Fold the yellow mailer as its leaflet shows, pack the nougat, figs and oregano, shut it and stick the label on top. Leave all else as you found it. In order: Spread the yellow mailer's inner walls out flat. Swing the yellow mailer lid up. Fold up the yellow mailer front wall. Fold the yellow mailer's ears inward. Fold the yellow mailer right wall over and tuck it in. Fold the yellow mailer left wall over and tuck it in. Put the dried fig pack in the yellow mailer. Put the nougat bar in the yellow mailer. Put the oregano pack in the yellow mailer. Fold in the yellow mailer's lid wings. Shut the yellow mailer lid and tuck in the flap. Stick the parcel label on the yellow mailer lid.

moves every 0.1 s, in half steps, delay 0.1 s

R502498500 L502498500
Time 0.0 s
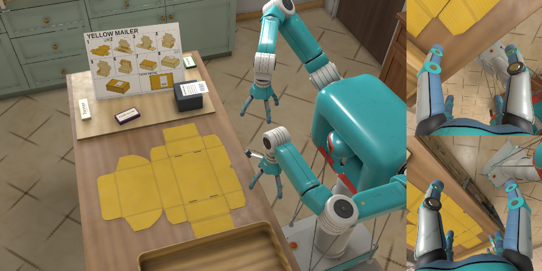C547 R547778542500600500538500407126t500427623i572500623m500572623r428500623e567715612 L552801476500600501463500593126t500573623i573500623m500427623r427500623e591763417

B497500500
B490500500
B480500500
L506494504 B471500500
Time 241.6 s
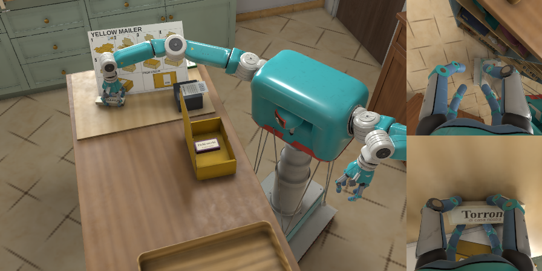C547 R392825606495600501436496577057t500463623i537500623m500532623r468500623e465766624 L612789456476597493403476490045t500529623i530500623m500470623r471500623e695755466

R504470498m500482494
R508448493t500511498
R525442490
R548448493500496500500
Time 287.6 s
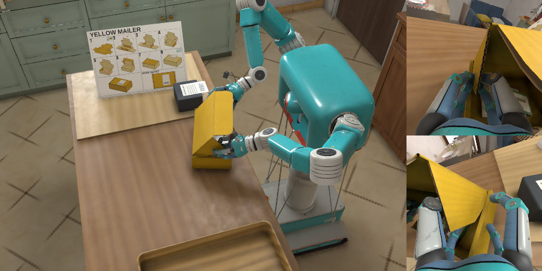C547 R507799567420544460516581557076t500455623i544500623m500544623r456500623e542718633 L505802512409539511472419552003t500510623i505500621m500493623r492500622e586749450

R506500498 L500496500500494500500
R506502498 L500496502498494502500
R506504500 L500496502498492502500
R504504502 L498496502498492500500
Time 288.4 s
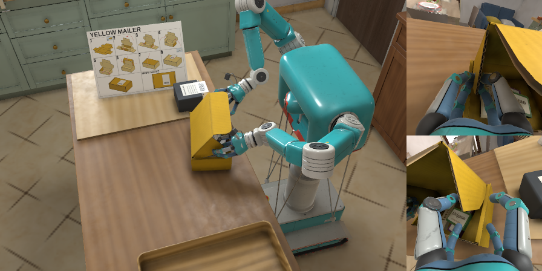C547 R509801567420544460515581557075t500456623i544500623m500544623r456500623e541719631 L505802512408539497465422553003t500509623i505500621m500493623r492500621e579747455

R506498506 L500498502498492500500
R506498506 L500498500498490500500
R506498506 L500498502498492502500t500471476i466499463m501539459r534499466
L500498500498496502500
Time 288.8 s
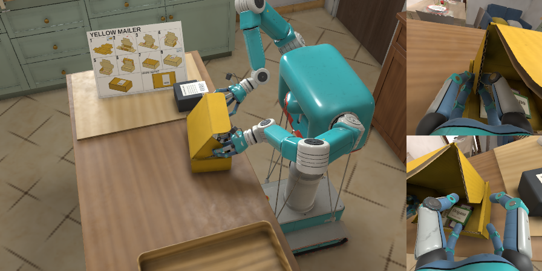C547 R510801568420544460515581557075t500456623i544500623m500544623r456500623e541719632 L505802513409540490461424553003t500509623i505500621m500493623r492500621e576746458

R502498500
Li466499463m501539459r534499466
Li466499463m501539459r534499467
R500496506500504500500e506496496 Li466499463m501539459r534499467
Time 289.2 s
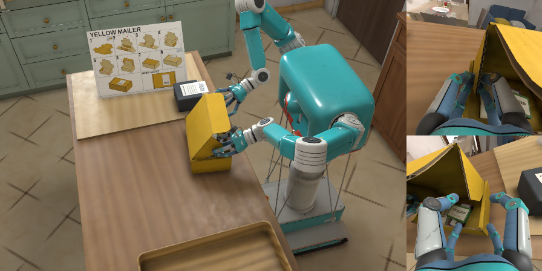C547 R510802569420544460515581557075t500456623i544500623m500544623r456500623e541719632 L505802512409539489461425553003t500509623i505500621m500493623r492500621e576746459

R500496526500514500500e512492495 Lt501471477i466499463m501539459r534499467
R497494544500524498500e512490501 Lt501471477i466499463m501539459r534499467e500496502
R496492554502532494500e513486511 Lt501471477i466499463m501539459r534499467
R492484557501534488500e516482529 Lt501471477i466499463m501539459r534498467
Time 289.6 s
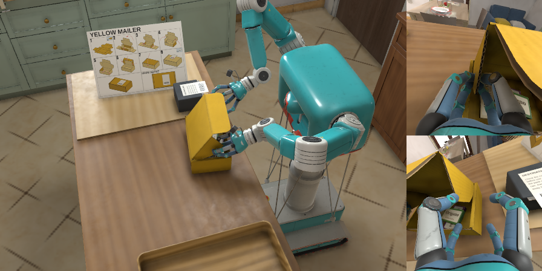C547 R509801577415546474526580554075t500456623i544500623m500544623r456500623e544716632 L505802512409539489461425553003t500509623i505500621m500493623r492500622e576745459

R491472547493530478500e508488566 Lt501471477i466499463m501539459r534498467
R488460535482526467500e497498602 Lt501471477i466499463m501539459r534498467
R487446521473524456500e502504618 Lt501471477i466498462m501539459r534498467
R487436511467522450500e511506609 Lt501471477i466498462m501539459r534498467
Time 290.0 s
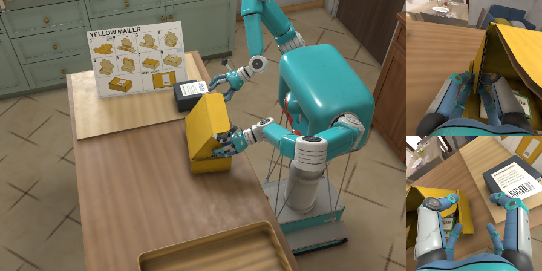C547 R507795585421560484551577539075t500456623i544500623m500544623r456500623e545715646 L505802512409540489461425553003t500509623i505500621m500493623r492500622e576745459

R488432505464522448500e512512591 Lt501471477i466498462m502539459r534498467
R486434497466526448500 Lt501471477i466498462m502539459r534498467
R486440477468528446500 Lt501471477i466498462m502539459r534498467
R489444455472528446500 Lt501471477i466498462m502539459r534498467
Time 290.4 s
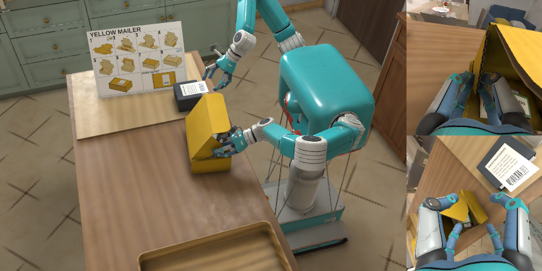C547 R503779584450584477585552504075t500456623i544500623m500544623r456500623e545718666 L505802512409539489461425553003t500509623i505500621m500493623r492500622e576745459

R490446443476530445500 Lt501471477i466498462m502539459r534498467
R492450438478532443500 Lt501472477i466498462m502539459r534498467
R492456434482532443500 Lt501472477i466498462m502539459r534498467
R493468430486532445500 Lt501472478i465498462m502539459r534498468
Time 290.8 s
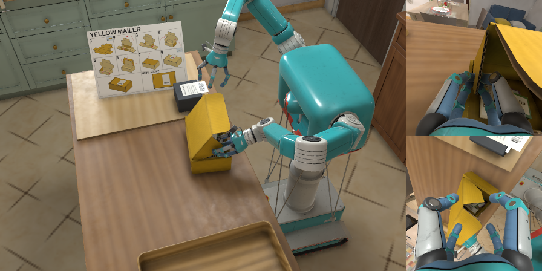C547 R502770572479593471597516480075t500456623i544500623m500544623r456500623e540720658 L505802512409539489461425553003t500509623i505500621m500493623r492500622e576745459

R497488420488534445500 Lt501472478i465498462m502539459r534498468
R498502412490534443500 Lt501472478i465498462m502539459r534498468
R498508408494534442500 Lt501472478i465498462m502539459r534498468
R499512420498528446500 Lt501472478i465498462m502539459r534498468
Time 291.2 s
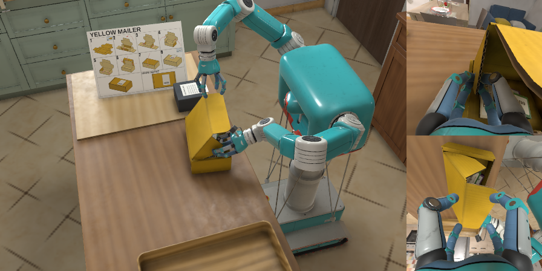C547 R502769551517592465582467454075t500456623i544500623m500544623r456500623e530730632 L505802512409539489461425553003t500509623i505500621m500493623r492500622e576745459

R497520454501514462500 Lt501472478i465498462m502539459r533498468
R495526488503502478500 Lt501472478i465498462m502539459r533498468
R494528502503498484500 Lt501472478i465498461m502539459r533498468
R494526500503496488500 Lt501472478i465498461m502539458r533498468
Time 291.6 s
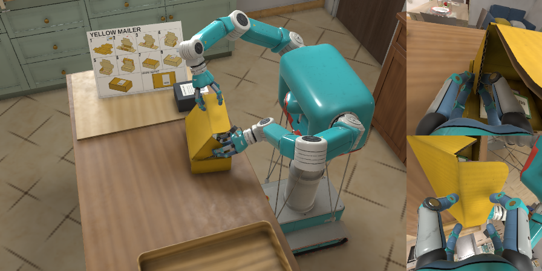C547 R502774545535587465570451449075t500456623i544500623m500544623r456500623e526740621 L505802512409539489461425553003t500509623i505500621m500493623r492500622e576745459

R498514500502498494500 Lt501472478i465498461m502539458r533498468
Lt501472478i465498461m502539458r533498468
R502496502500500500500 Lt501472478i465498461m502539458r533498468
Lt501472478i465498461m502539458r533498468
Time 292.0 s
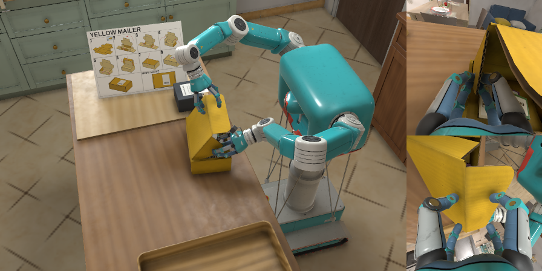C547 R501776545539586467569449449075t500456623i544500623m500544623r456500623e525742620 L505803512409539489461425553003t500509623i505500621m500493623r492500622e576745459

Lt501472478i465498461m502539458r533498468
Lt501481488i474498477m502530476r524498482
Lt500495498i493499496m501508496r506499497
Lt500501500i501500500m500499500r499500500
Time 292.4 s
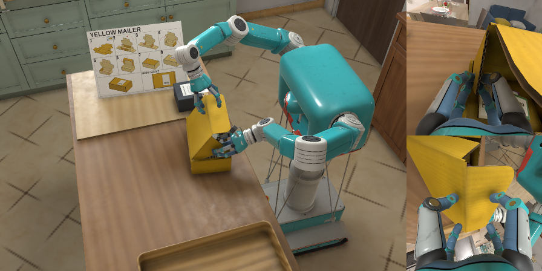C547 R501777545539586467569449449075t500456623i544500623m500544623r456500623e525742619 L505802512409539489461425553004t500510624i505500622m500493623r492500622e576745459

Lt500502500i502500500m500498500r497500500
Lt500503499i503500499m500497499r497500499
Lt500505499i506500500m500493499r495500500
Lt500514499i517500501m500483499r484500501
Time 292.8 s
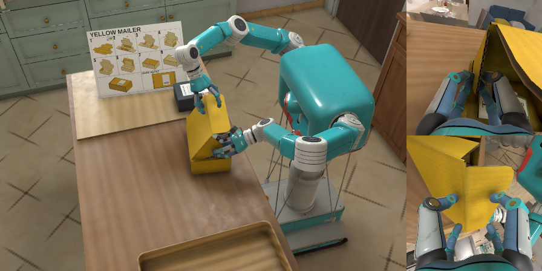C547 R501776545539586467569449449075t500456623i544500623m500544623r456500623e525742619 L505803512409539489461424553012t500514623i509500621m500489623r488500621e576745459

R502498500 Lt500515499i517500501m500481499r486500501
Ri501500500 Lt500508500i512500501m500483499r491500501
Lt500501500i505500501m500493500
Lm500501501
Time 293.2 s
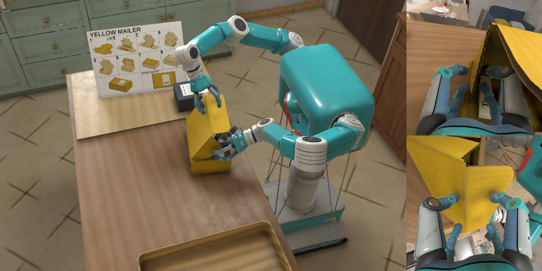C547 R501776545539586467569449449075t500456623i544500623m500544623r456500623e525742619 L505802512409539489461424553042t500526623i524500623m500471622r476500623e576745459

Lm500504501
Lr499500500
hold
hold
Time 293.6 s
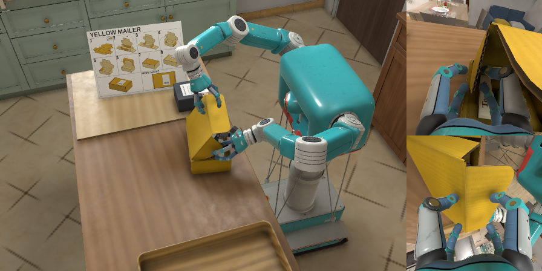C547 R501777545539586467569449449075t500456623i544500623m500544623r456500623e525742619 L505802512409539489461424553037t500525623i525500623m500474623r476500623e576745459

Lm500501500
L504496500500502500500
L510494499500508498500
L518492501500516494500
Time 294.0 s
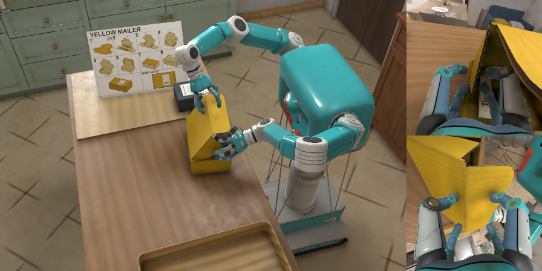C547 R501777545539586467569449449075t500456623i544500623m500544623r456500623e525742619 L505802512409540492462424554036t500525623i525500623m500475623r475500623e577745458

L526490500500524494500
L532488498500530494500
L534486494499534492500
L534486492499534492500
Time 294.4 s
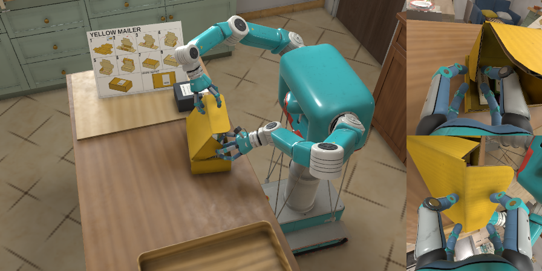C547 R501777545539586467569449449075t500456623i544500623m500544623r456500623e525742619 L512800512411545511471426561036t500525623i525500623m500475623r475500623e591745449

L535488490500534494500
L531488490500530496500
L518490493500518498500
hold
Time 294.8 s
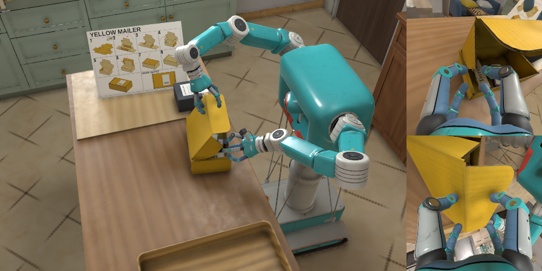C547 R501777545538586467570449449075t500456623i544500623m500544623r456500623e525742619 L518798511417547529482427566036t500525623i525500623m500475623r475500623e605746443

hold
hold
hold
hold
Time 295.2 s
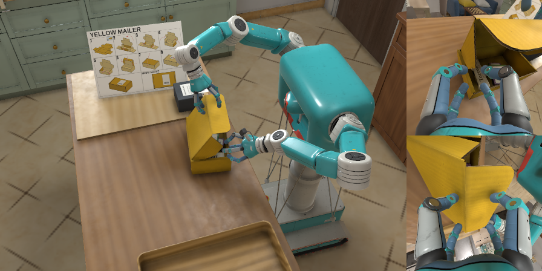C547 R501777545539586467569449449075t500456623i544500623m500544623r456500623e525742619 L517798511417547529482427566036t500525623i525500623m500475623r475500623e605746443

Ri499500500
L500496502
hold
hold
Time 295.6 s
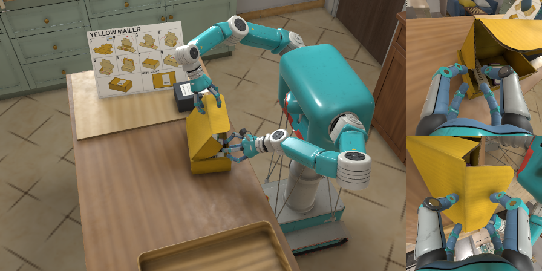C547 R501777545539586467569449449075t500456623i544500623m500544623r456500623e525742619 L517798511417547529482427566036t500525623i525500623m500475623r475500623e604746443

L508498471500504500500
L510500443500506498500
L502496434502508494500
L488492443505508488500
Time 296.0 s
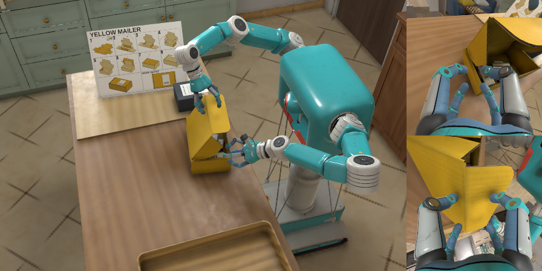C547 R501777545538586467570449449076t500455623i544500623m500544623r456500623e525742619 L518799503419549532483427567036t500525623i525500623m500475623r475500623e611748441

L482490463505504486500e507474512
L481490479505502488500e489468519
Ri501500500 L483492489505502488500e483462523
L481490491503500490500e482462525
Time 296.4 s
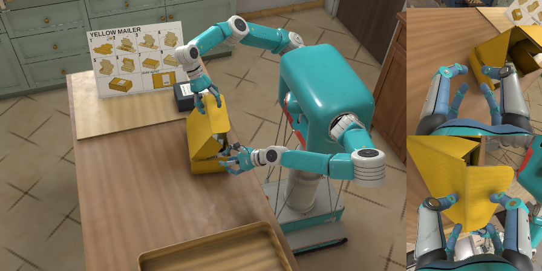C547 R501777545539586467569449449075t500456623i544500623m500544623r456500623e525743619 L514797495425555537477426564036t500525623i525500623m500475623r475500623e613740444

L479488487503498492500e483482513
L479490485503500490500e486508497
L481490485503502488500
L483490487505500490500
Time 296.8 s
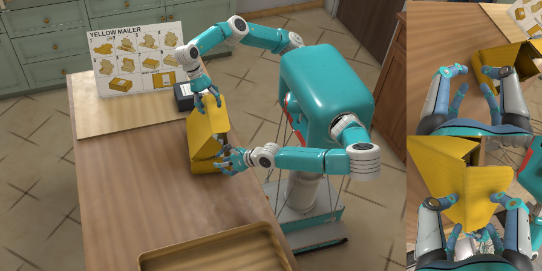C547 R501777545539586467570449449075t500456623i544500623m500544623r456500623e525743619 L509795492430560538471427562036t500525623i525500623m500475623r475500623e610740445

L470490494507500486500
L437492510510502473500
L410494526514502463500
L400496535513500461500
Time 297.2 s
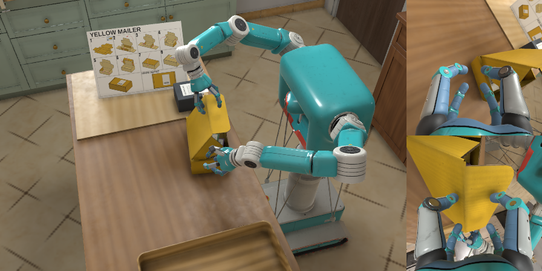C547 R501777545538586467570449449075t500456623i545500623m500544623r456500623e525742619 L495795494443569544457429557036t500525623i525500623m500475623r475500623e594743449

L407496544514498463500
L422498559512498467500
Ri499500500 L435502574510498473500
L446504586508498475500
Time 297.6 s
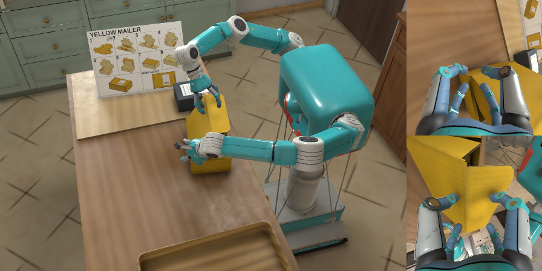C547 R501777545538586467569449449075t500456623i544500623m500544623r456500623e525742619 L478795507462577550440438550036t500525623i525500623m500475623r475500623e569748465

L452508591507498478500
L454508589505498480500
L460508587505498482500
L472506586503500488500
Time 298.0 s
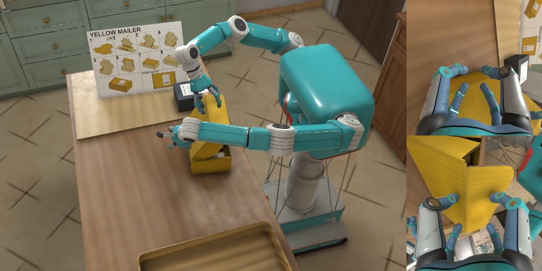C547 R501777545539586467570449449075t500456623i544500623m500544623r456500623e525742619 L468798527475581554430447547036t500525623i525500623m500475623r475500623e553756487

L483506579502500494500
L492510565500500496500
L499520552498500494500
L505528540495502492500
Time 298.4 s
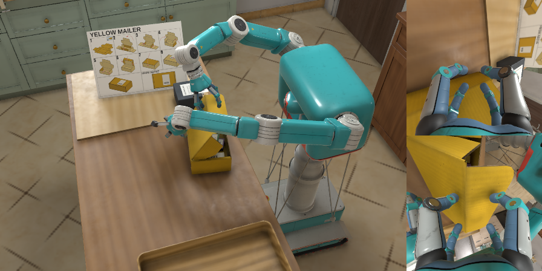C547 R501777545538586467570449449075t500456623i544500623m500544623r456500623e525742619 L465802542480582554427451548036t500525623i525500623m500475623r475500623e548761501

L506528528495502492500
L503516512
L502502502
Ri501500500 L502496500500500500500
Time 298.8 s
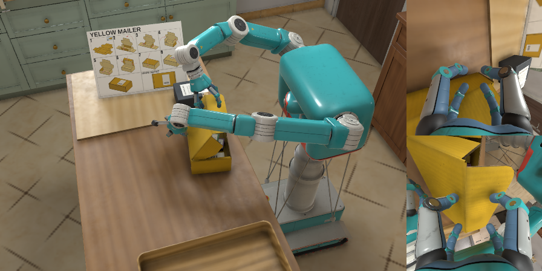C547 R501777545539586467570449449075t500456623i544500623m500544623r456500623e525742619 L466806546484584553426455549036t500525623i525500623m500475623r475500623e546765506

hold
hold
R506502498507502512500 L506502500
R510508495512504523500 L510508499498500500500
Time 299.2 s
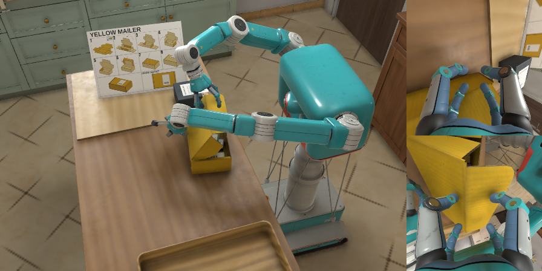C547 R501777545538587467570450449075t500456623i544500623m500544623r456500623e525742619 L466806546484584553426455549036t500525623i525500623m500475623r475500623e546765506

R514510495514506527500 L512508499
R514512495514506527500i499500500 L512506501498500500500e505484486
R512512495516504527500e528466492 L508502499
R510514495518502527500
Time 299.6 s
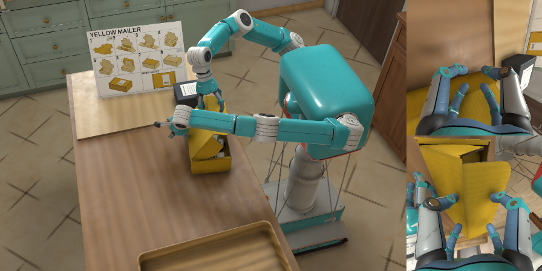C547 R503780544515596478576475441075t500456623i545500623m500544623r456500623e531734619 L468809546484584551426456550036t500525623i525500623m500475623r475500623e548761502

R510514495516502525500i499500501
R508516495514502523500
R508514497514502525500
R510516497512502525500
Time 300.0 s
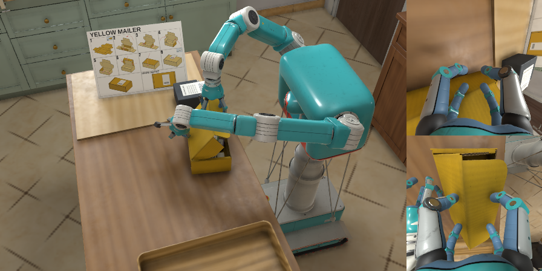C547 R504784543496599490578497438075t500456623i545500623m500544623r456500623e537729616 L468809546484584551426456550036t500525623i525500623m500475623r475500623e548761502

R510516497510500523500
R508518497507500522500
R506520500505502522500
R506520500501502522500
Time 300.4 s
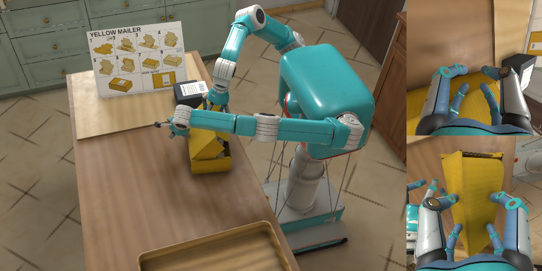C547 R505788543479598496577514438075t500456623i545500623m500544623r456500623e542725613 L468808546484584551426455550036t500525623i525500623m500475623r475500623e548761502

R506518500499500520500
R506518500499500518500
R504518502499500516500i498500500
R504518502499500514500
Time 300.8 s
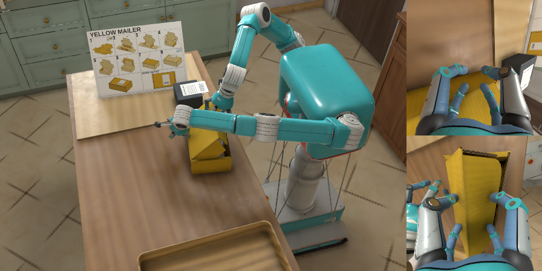C547 R506792543466594496574524438076t500456623i545500624m500545623r456500623e546722612 L468808546484584551426455550036t500525623i525500623m500475623r475500623e548761502

R502518502499500512500i498500499
R500516500499500510500
R500516500499500510500
R502516500499500508500m500499500
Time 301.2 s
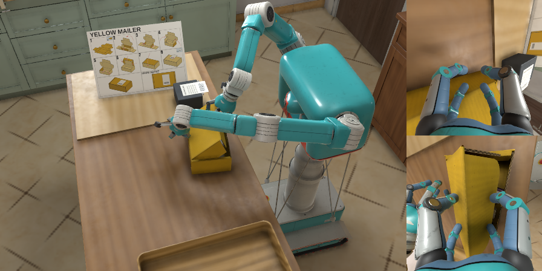C547 R506795543459591495572529437076t500456623i544500623m500545623r456500623e549721611 L468808546484584551426455550036t500525623i525500623m500475623r475500623e548761502

R502510500
hold
L500498500
Ri498500501
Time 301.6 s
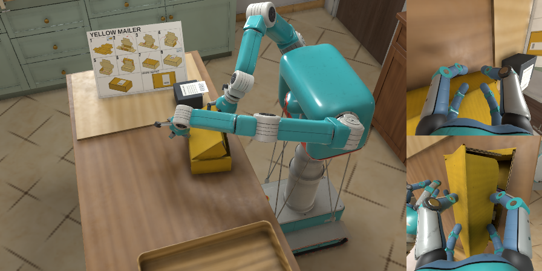C547 R507797543456590495571531437076t500456623i544500623m500545623r455500623e550720610 L468808546484584551426455550036t500525623i525500623m500475623r475500623e548761502

R498500500m500498501
R498492500500500496500r501500500
R496484500501500492500m500498500
R496480500501500490500
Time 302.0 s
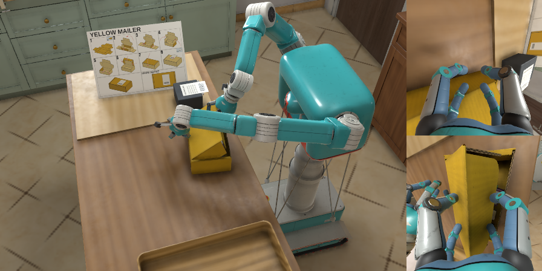C547 R506796543459591495572529437076t500455623i544500624m500545624r455500623e549721611 L468809546484584551426455550036t500525623i525500623m500475623r475500623e548761502

R498478500501500488500
R498476502501500486500m500497500
R498476502501500484500
R496476500499500480500r502500500
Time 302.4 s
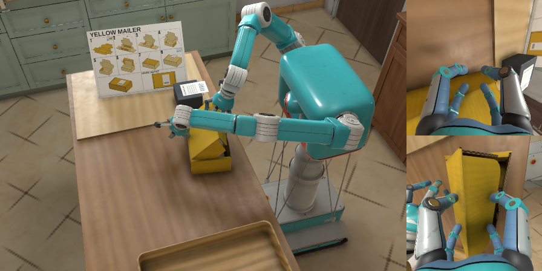C547 R506791543469595496575522438076t500455623i544500624m500544623r455500623e545723613 L468808546484584551426455550036t500525623i525500623m500475623r475500623e548761502

R496474500499500478500
R494474502496500476500i499500499m500498499 L504492496500500498500
R494474502492498474500r500500499 L507486489500502496500
R492476503488498473500m500501500r499500500 L511476481501502492500
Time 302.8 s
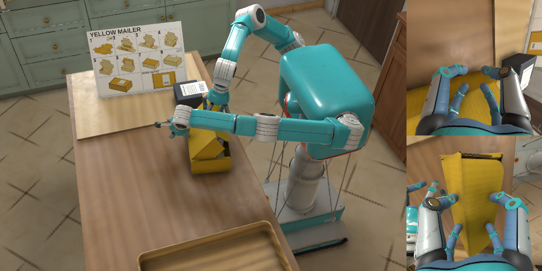C547 R505786543487599493578506438073t500455623i545500623m500542623r457500623e539727615 L469807544485585551425457550036t500525623i525500623m500475623r475500623e548761502

R492478503486498473500m500502500r499500500 L514470473501504490500
R494480502484498473500i498500500 L520472471501504490500
R494480504484498475500 L528478474501502490500
R494482504482498475500m500501500 L530480474501502490500
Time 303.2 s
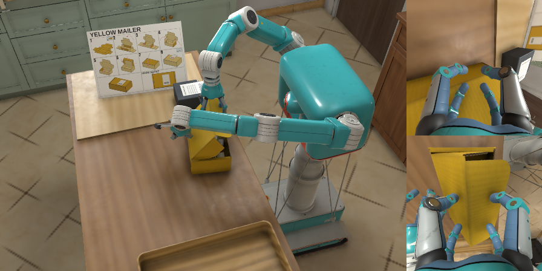C547 R504782544508598482578482439075t500456623i544500623m500544623r456500623e533732618 L473802538493585552423462551036t500525623i525500623m500475623r475500623e549759499

R494482504484498477500 L528484476501504492500
R496488504491500487500 L519490487500502494500
R500494500496500496500i501500500 L508494495
R504496500
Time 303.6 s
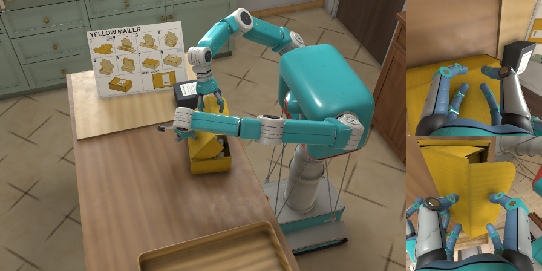C547 R503779544519595475575469442075t500456623i543500623m500544623r456500623e530735620 L477800535497585553422465552036t500525623i525500623m500475623r475500623e550757495

hold
R504494500t500504500i496500500m500496500r504500500
R510478499t500505500i495500500m500495500r505500500
R522460499500500506500t500505500m500495500r505500500
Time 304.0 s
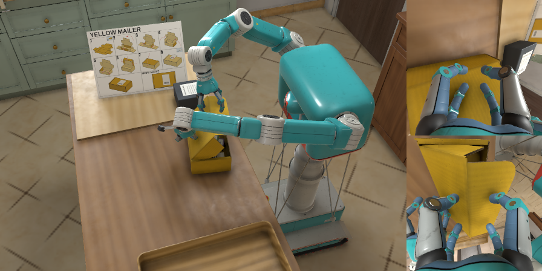C547 R503778544519595474575469442070t500459623i541500623m500542623r458500623e530734621 L477800535497585553422465552036t500525623i525500623m500475623r475500623e550757495

R548464493499502522500t500505500i495500500m500495500r505500500 L502496500
R573482487501506540500t500505500i495500500m500495500r505500500 L500494500
R585492486499506548500t500501500i499500500m500499500r501500500e582416523
R587498484499506548500t500508498i489500498m500489498r511500498e595422506
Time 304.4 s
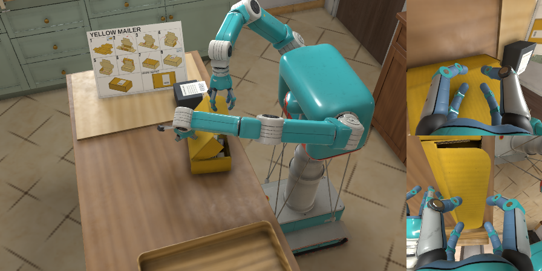C547 R517773542494596474579489440060t500464623i536500623m500537623r463500623e542719625 L476800535498585553422465552036t500525623i525500623m500475623r475500623e550758496

R579518481499508548500t500501500i498500500m500498500r502500500
R569542479499508550500t500507498i491500498m500491498r509500498e598454467
R549560481499506550500t500498501i503500501m500503501r498500501e587474450
R529570480497506548500e578492435
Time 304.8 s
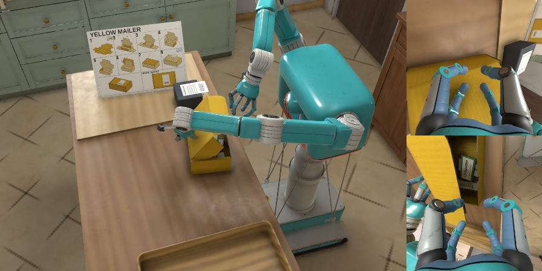C547 R529780538461589475575515436049t500469622i530500622m500531622r469500622e559710622 L476800535498585553422465552036t500525623i525500623m500475623r475500623e549758496

R505578478495504542500r496500501e551512426
R486584477494504532500e515532427
R471580480497502514500e460546447
R459574483500500494500e430550469
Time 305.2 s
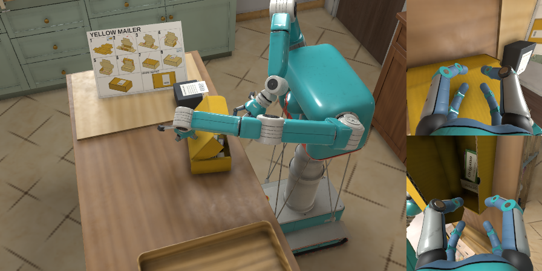C547 R527800533438574474567533433056t500466623i534500623m500535623r466500623e566715604 L477800535497585553422465552036t500525623i525500623m500475623r475500623e550758496

R461562489502498474500e412548498
R472550496505496460500e403548518
R482540501507494453500e402552531
R492534503505494454500e410558530
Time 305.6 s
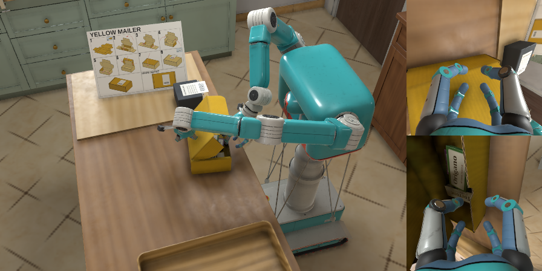C547 R521813531460589475575516436056t500466623i534500623m500535623r466500623e546726606 L476800535497585553422465552036t500525623i525500623m500475623r475500623e550758496

R498520502502496468500e443542520
R500504502e480516507
hold
hold
